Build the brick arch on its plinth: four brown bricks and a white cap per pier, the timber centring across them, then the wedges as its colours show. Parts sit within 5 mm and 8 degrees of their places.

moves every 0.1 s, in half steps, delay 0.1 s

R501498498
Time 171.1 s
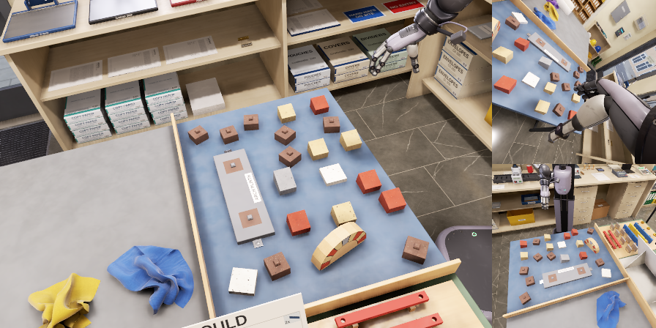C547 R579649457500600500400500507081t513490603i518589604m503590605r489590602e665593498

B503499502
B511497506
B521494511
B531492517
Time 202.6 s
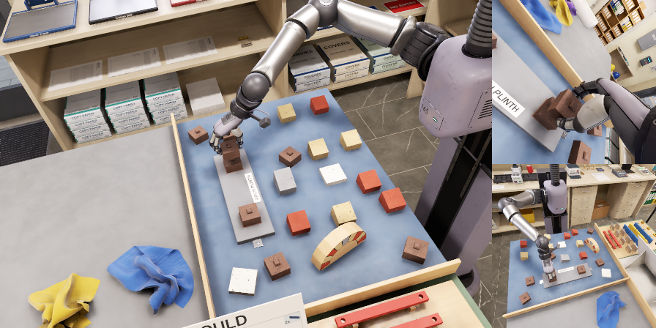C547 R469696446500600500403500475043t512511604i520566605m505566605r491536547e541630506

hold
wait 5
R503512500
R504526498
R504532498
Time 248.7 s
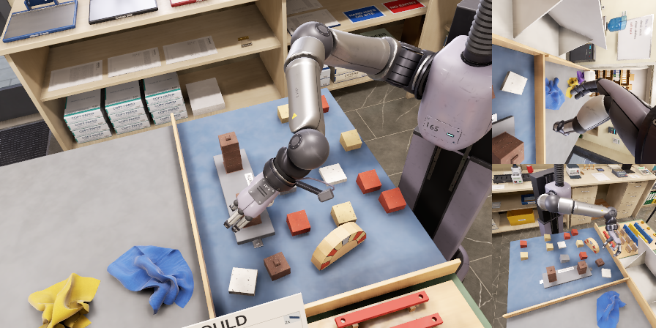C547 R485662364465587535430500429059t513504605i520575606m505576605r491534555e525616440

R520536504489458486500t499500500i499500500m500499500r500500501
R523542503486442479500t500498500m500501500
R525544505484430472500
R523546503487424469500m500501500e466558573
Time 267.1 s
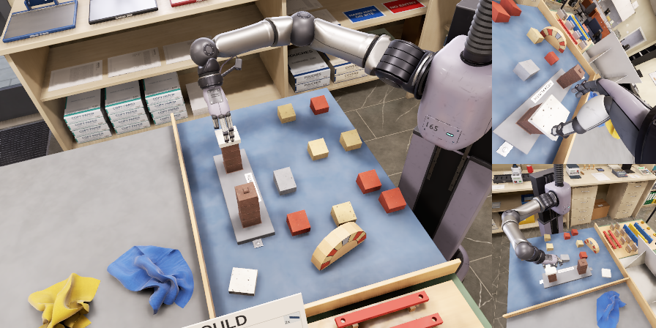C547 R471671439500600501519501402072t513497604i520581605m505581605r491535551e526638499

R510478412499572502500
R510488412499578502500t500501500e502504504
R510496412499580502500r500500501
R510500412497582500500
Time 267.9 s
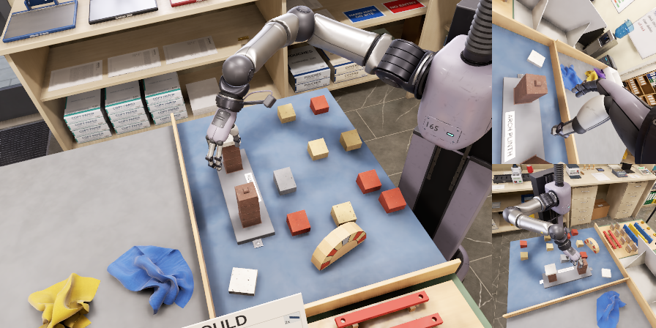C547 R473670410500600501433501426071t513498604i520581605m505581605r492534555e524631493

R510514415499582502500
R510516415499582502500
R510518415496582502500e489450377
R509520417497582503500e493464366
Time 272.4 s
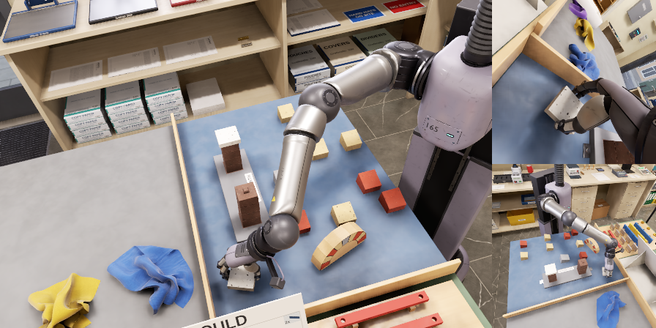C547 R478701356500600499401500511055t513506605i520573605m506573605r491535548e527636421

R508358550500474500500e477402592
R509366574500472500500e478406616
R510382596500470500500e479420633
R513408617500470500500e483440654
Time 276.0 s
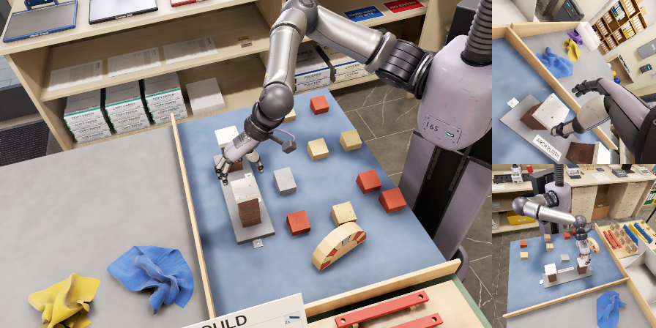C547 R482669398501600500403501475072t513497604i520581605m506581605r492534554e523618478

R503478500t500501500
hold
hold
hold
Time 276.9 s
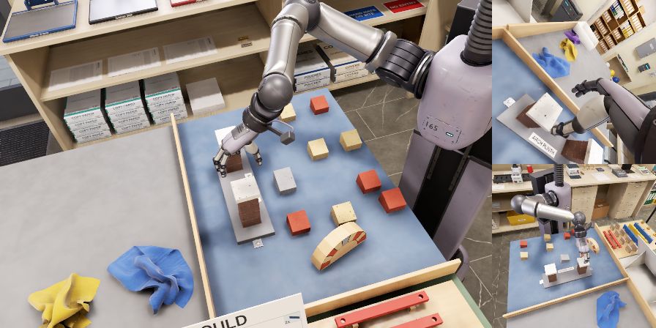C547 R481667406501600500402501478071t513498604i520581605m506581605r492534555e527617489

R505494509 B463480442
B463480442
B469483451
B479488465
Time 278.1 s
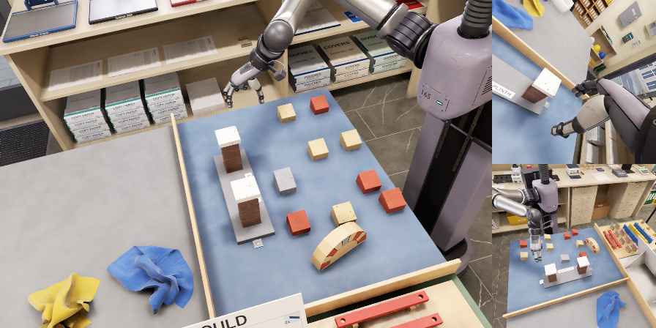C547 R484666460501600500400501500071t513498604i520581605m506581605r492534555e544617526

R512492479500496500500t500503500i500496500m500497500
R526484459500490500500t500512500i500488500m500489500
R542486433500472500500t500512500i500488500m500488500
R554494415500454500500t500504500i500498500m500498500
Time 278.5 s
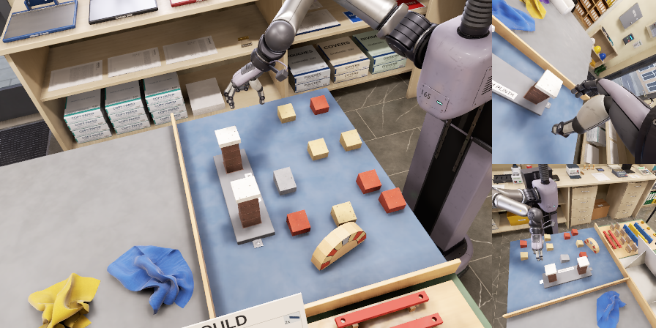C547 R488665454501600500400501493052t513507605i520571605m506572605r492534555e544615524

R560506407500438500500t500511499i500495500m500495499r500500498
R560510404500430500500t500502500i500498500m500499500r500500501e486504479
R560516404500428500500t500509500i500493500m500494500r500500499e482510475
R561518403500426500500t500498500i500499500m500498500r500500501e480512468
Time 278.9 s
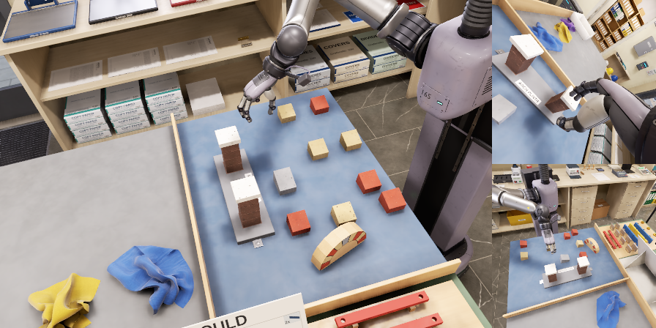C547 R496666440501600501408501461044t513513604i520568605m506570605r492534555e542614520

R561522403500426500500m500499500
R560522404497426500500t500496500i500502500
R559522406497428500500
R559524406497428500500
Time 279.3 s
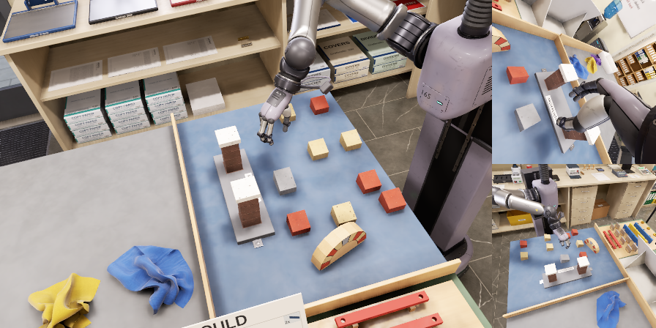C547 R506670424500600501433501426044t513511604i520568605m506568605r492534555e539616512

R560524404500426500500e472528439
R560526404500426500500e470538432
R559528406498426499500
R559528406498426499500
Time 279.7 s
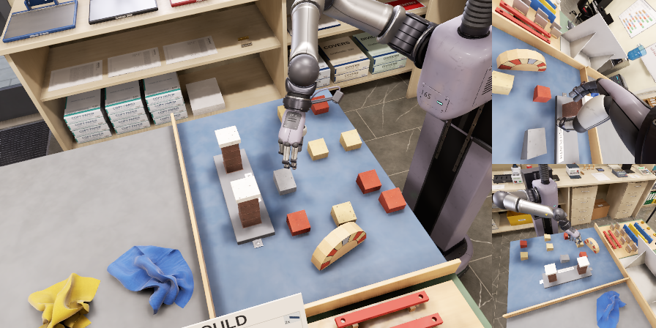C547 R516674408500600501471501404044t513511604i520568605m506568605r492534555e534621501

R559528406497426500500
R559530406499426502500
R560532407499426502500
R559534409498428499500e504566390
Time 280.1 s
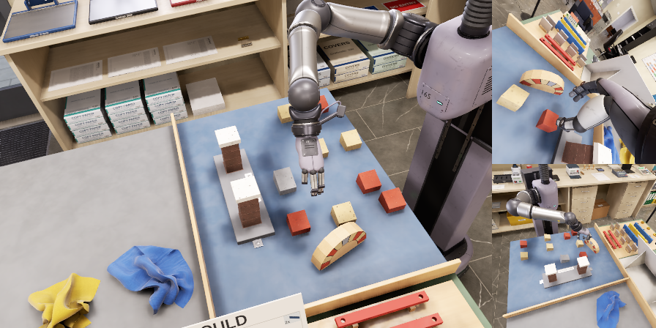C547 R526679392500600501514501401045t513511604i520568605m506568605r492534555e532630484

R555536416498434499500e513566392
R551538425498442499500
R540536442499460502500
R530532457499476502500
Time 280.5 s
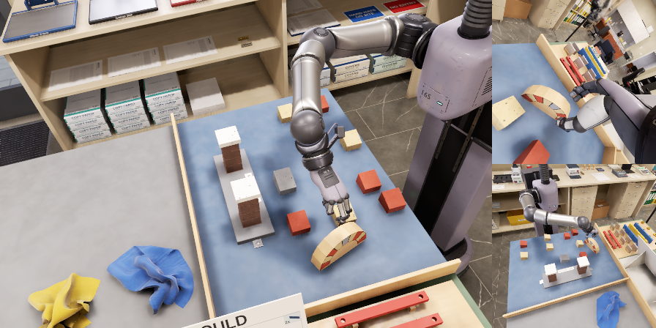C547 R534686377501600501550500413045t513511604i520568605m506568605r492534555e535640467

R517522475
R510516488
hold
hold
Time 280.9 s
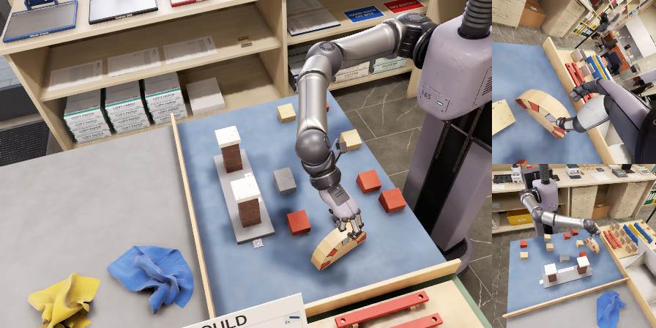C547 R537690373500600500556500417045t513511604i520568605m506568605r492534555e536642463

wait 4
R502498501
hold
hold
R502516501
R502534501
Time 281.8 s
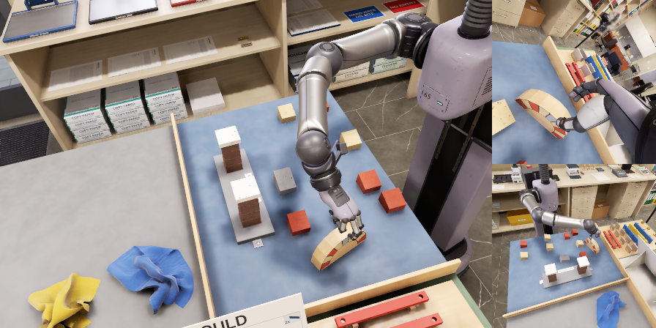C547 R537690373500600500555500417045t513511604i520568605m506568605r492534555e536642463

R502554501
R500560500
R500552500
R502540501t500505500i500496500m500496500
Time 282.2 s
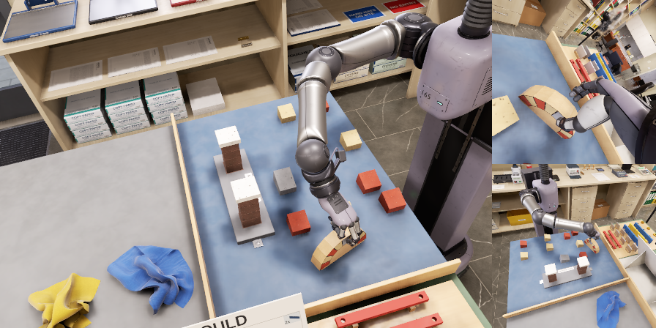C547 R537700373500600500555500417045t513511604i520568605m506568605r492534555e536647463

R503524500t500512500i500488500m500488500
R503514500t500512500i500488500
R503506500t500511500i500488500m500488500
Rt500503499i500499499m500500499
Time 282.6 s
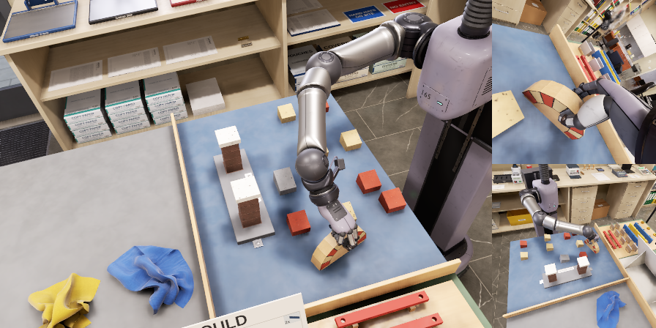C547 R537703373500600500555500417029t513518605i520559606m506559605r492534555e536648462

Rt501512497i499496498m499497498r500500498
Rt502521494i499493498m499494497
Rt502522493i499491498m499492497r500500497
Rt502522494i499489498m500490497
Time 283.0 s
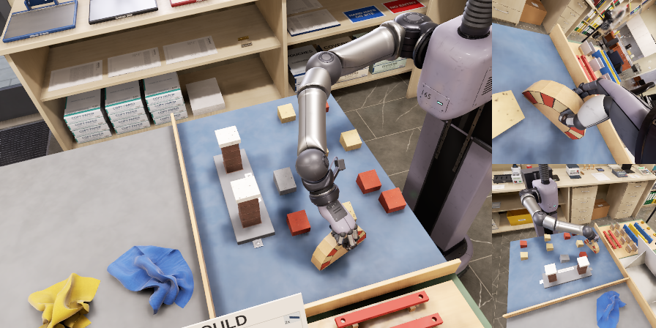C547 R537703373500600500555500417027t512520604i520559605m505559605r492534554e536648463

Ri499488497m500489497r500500498
Rr500500498
Rr500500498
hold
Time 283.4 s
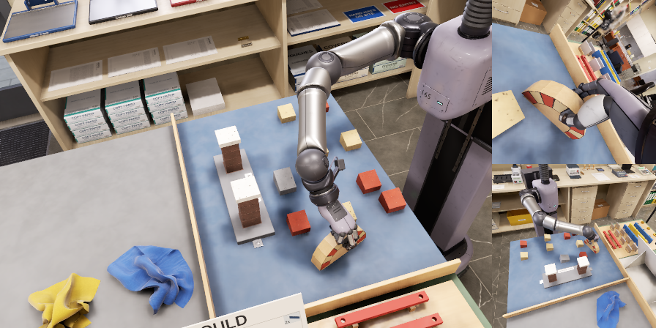C547 R537703373500600500555500417027t512519605i520558605m506558605r492534551e536648463

Rt503522493i498490497r500500498
R501490498
R501474498
R500442500500506500500r500501498e497472510
R496408505500516500500e494450523
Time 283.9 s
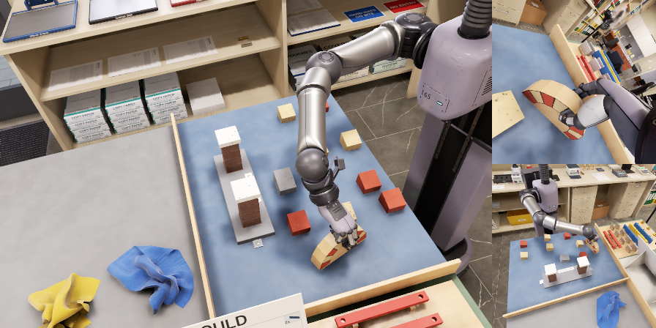C547 R537701373500600500555500417027t513520604i520559605m506559605r492534549e536646463

R490386512500532500500e491432534
R482382519500550500500e490420546
R470390527500562500500r500501500
R458398536500568500500
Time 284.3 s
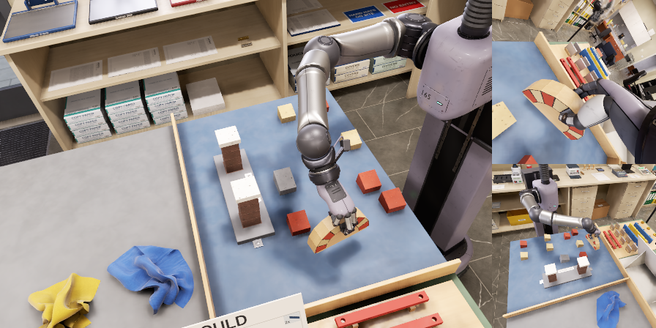C547 R534683375500600501537501407027t513520604i520559605m506559605r492535547e535634470

R448410545500568500500
R439418553500570500500
R431430560500570500500
R425442563500570500500e513444557
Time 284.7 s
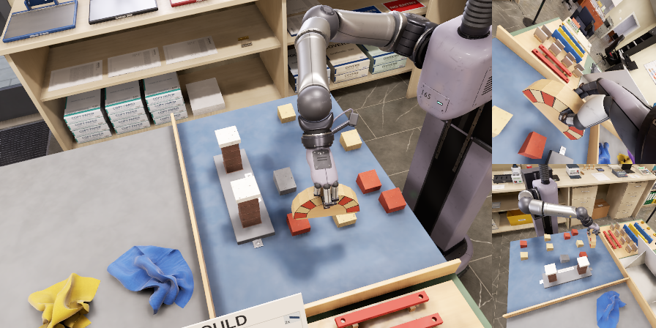C547 R523667384500600501492501400027t513520604i520559605m506559605r492536547e536620480

R421452565500570500500e514454553
R419462568500570500500e515460545
R416472568500570500500e517464540
R415478570499570502500e516470531
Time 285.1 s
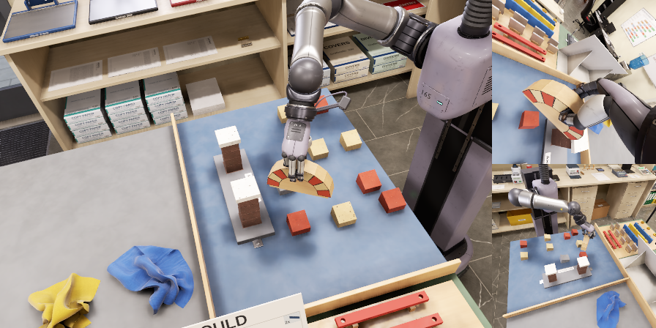C547 R509661396501600500452500412027t513520604i520559605m506559605r492536547e538613489

R413486571500570503500
R415490573502570501500t501521493
R415496573500570500500
R415500570500570500500
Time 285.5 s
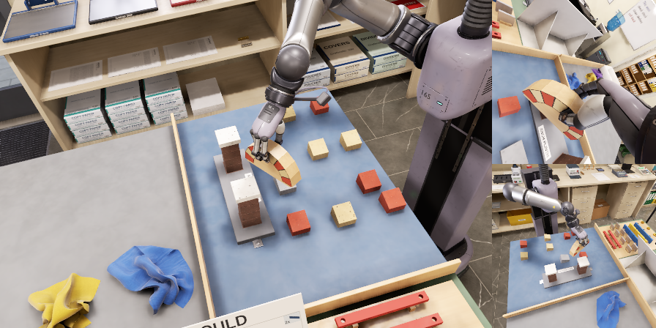C547 R494659408501600500421500439027t513520604i520559605m506559605r492536547e541609492

R419506568502566501500e501498496
R424508562502558501500
R437512552502544501500
R453516539502528501500
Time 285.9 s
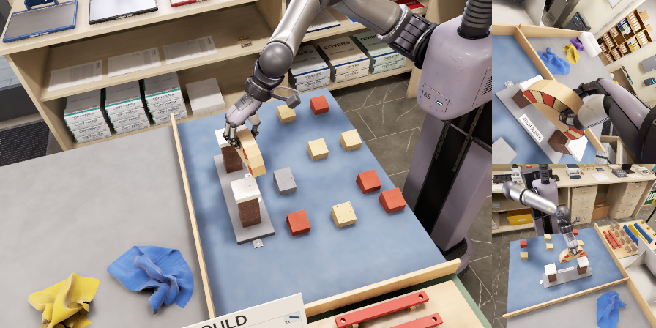C547 R481661418501600500405501467027t513520604i520559605m506559605r492536547e541609491

R471516526
R486512514
R495506506499502502500
hold
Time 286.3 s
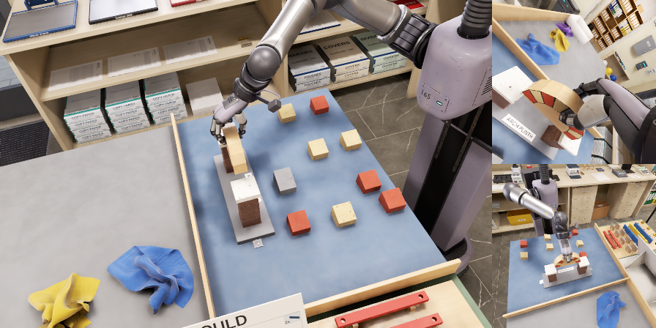C547 R476664423501600501403501476027t513520604i520559605m506559605r492536547e540610491

R504498498
hold
hold
hold
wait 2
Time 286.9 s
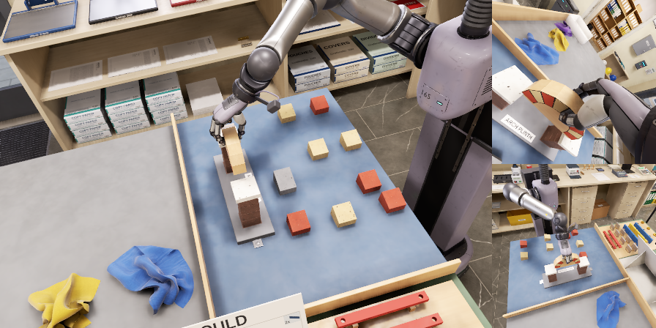C547 R476664423500600500403500476027t513520604i520559605m506559605r492536547e540610491

R507496498
hold
hold
R503496500
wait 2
R503510500500498500500
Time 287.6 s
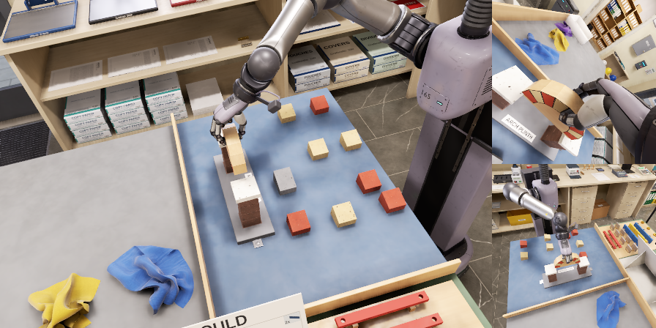C547 R476664422500600500403500476027t513520604i520559605m506559605r492536547e540610491

R503524500502496501500
R503530500
R501526498
R503518500
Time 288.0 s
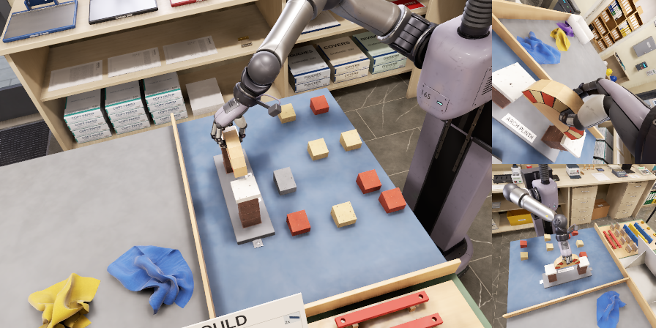C547 R476668422500600500403500474027t513520604i520559605m506559605r492536547e539611491

R503512500
hold
hold
hold
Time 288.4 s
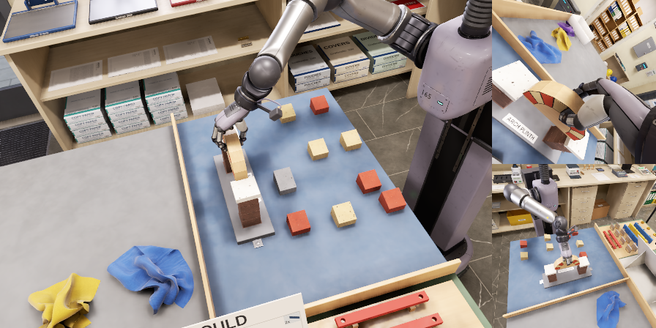C547 R476669422499600500403499475027t513520604i520559605m506559605r492536547e539611491

R502492501
R502482501
R502478501
R503478500
hold
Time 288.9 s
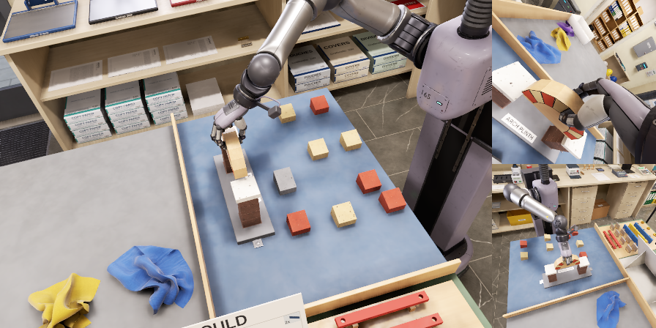C547 R476667423500600501403500475027t513520604i520559605m506559605r492536547e540610491

hold
hold
R503496500t501521494m499489495
hold
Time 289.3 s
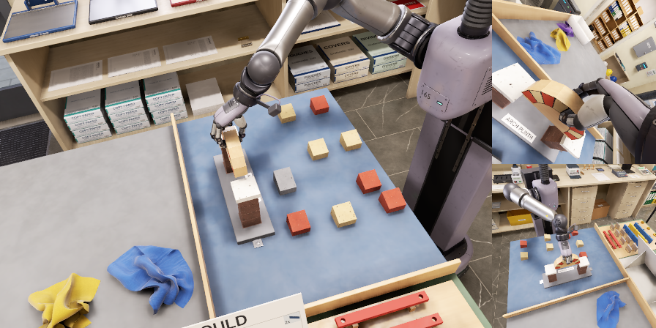C547 R476666422500600501403500475027t512519604i520559605m505558605r492536547e540610491

hold
R504506498e495510503
R504514495e493512502
R504520495498500499500e494510501
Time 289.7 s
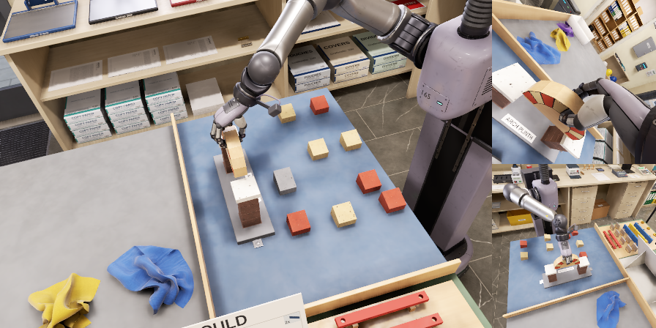C547 R476668422500600501403500475027t512519604i520558605m505558605r492536547e539611491

R503516497e496506499
R503510500
hold
hold
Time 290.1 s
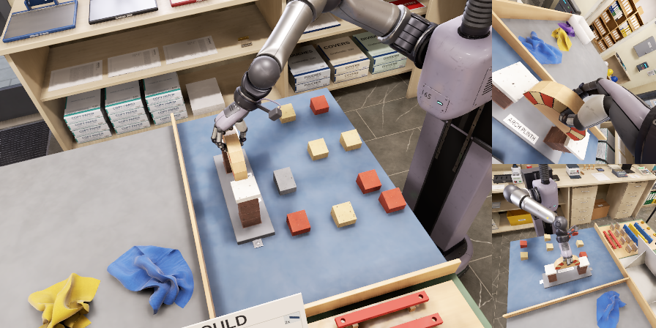C547 R476669422500600500403500474027t512519604i520558605m505558604r492536547e539612491

R502494501
R502482501
R502478501
R503478500
hold
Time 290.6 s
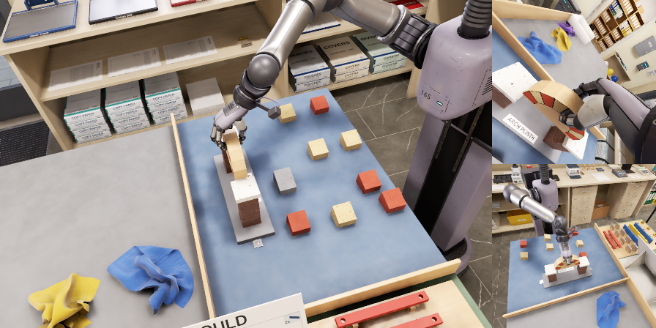C547 R476667422500600500403500475027t512519604i520558605m505558604r492536547e539611491

hold
hold
hold
R505506497
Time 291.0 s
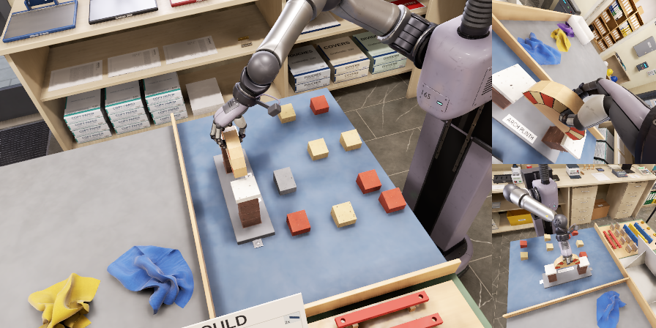C547 R476666422500600500403500475027t512519604i520558605m505558604r492536547e539611491

R508514494
R506518492
R504514495
R504510498
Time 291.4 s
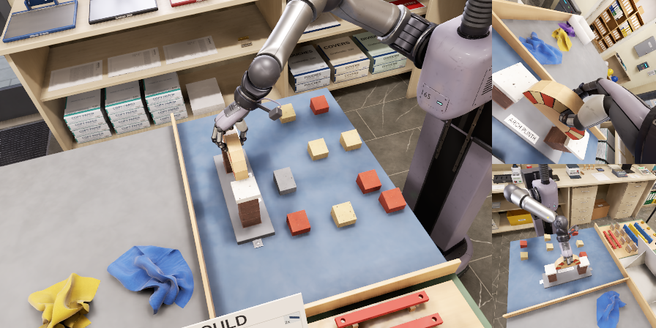C547 R476669421500600500403500475027t512519604i520558605m505558604r492536547e539612491

R504506498
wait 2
R503500500
R503500500503500500500
R502498501
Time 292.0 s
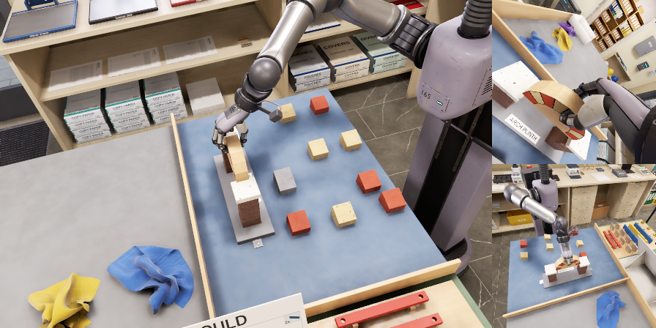C547 R476670421500600500403500475027t512519604i520558605m505558604r492536547e539612490

R502498501504502501500
hold
R503500500
R503502500
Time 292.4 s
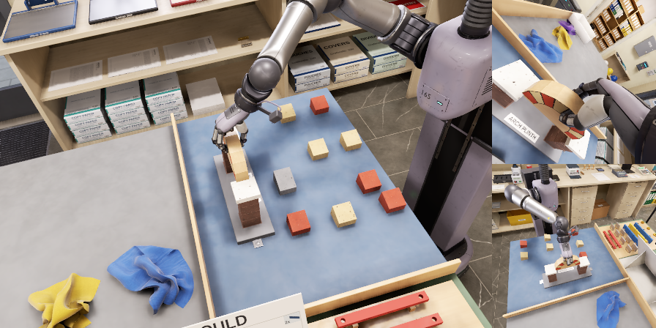C547 R476670422500600502403500475027t512519604i520558605m505558604r492536547e539612490

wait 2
Rt502517496i499493499m500492498
Rt501506499i500497499m500497499
R501500498t500499500i500501500m500501500
R501494498t500498500i500502500m500502500
R503474500t500497500i500503500m500503500
R504450498t500496500i500504500m500504500
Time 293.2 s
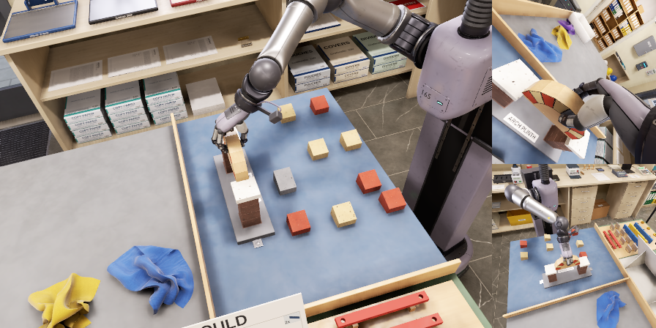C547 R476669422500600502403501475032t512516604i520561605m505561605r492536547e539611490

R514428499t500494500i500506500m500505500r500499504
R531426500t501496500m500505500r500498505e515474513
R568454499r500498505e521468528
R605494501r500499504
